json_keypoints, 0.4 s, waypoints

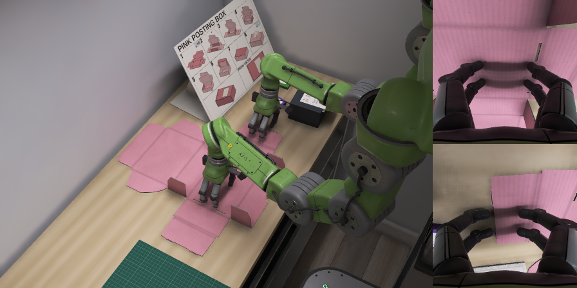R 503 -246 10, 0 15 -99, 0 99 15, 40, tips 18 -28 130, 18 28 131, -18 28 131, -18 -28 131. L 505 53 17, 1 -1 -100, 0 100 -1, 73, tips 19 44 146, 18 -44 147, -18 -44 147, -18 45 146. Base. Camera 24 890 1287, 34 -58 -74, -87 -50 0
{"right": {"points": [503.2, -263.9, 128.9, 503.3, -276.2, 5.7, 503.2, -216.4, 14.6], "thumb": [18.4, -28.1, 130.4], "index": [18.4, 28.4, 130.8], "middle": [-18.4, 28.3, 130.7], "ring": [-18.4, -28.3, 130.7]}, "left": {"points": [503.2, 54.1, 137.4, 504.7, 99.8, 17.2, 504.5, 7.1, 17.7], "thumb": [18.6, 44.4, 146.4], "index": [18.4, -44.4, 146.6], "middle": [-18.4, -44.4, 146.6], "ring": [-18.4, 44.6, 146.5]}, "base": [0.0, 0.0, 0.000]}

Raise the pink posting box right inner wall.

{"right": {"points": [504.2, -263.5, 118.0, 504.6, -276.3, -5.1, 504.6, -216.7, 3.4], "thumb": [18.4, -27.9, 130.3], "index": [18.4, 28.3, 130.9], "middle": [-18.4, 28.2, 130.8], "ring": [-18.4, -28.6, 130.3]}, "left": {"points": [501.6, 54.1, 122.5, 501.9, 101.4, 2.5, 501.9, 6.8, 2.5], "thumb": [18.6, 44.6, 146.4], "index": [18.4, -45.9, 148.1], "middle": [-18.4, -44.3, 146.6], "ring": [-18.4, 39.7, 147.7]}, "base": [0.0, -0.1, 0.000]}
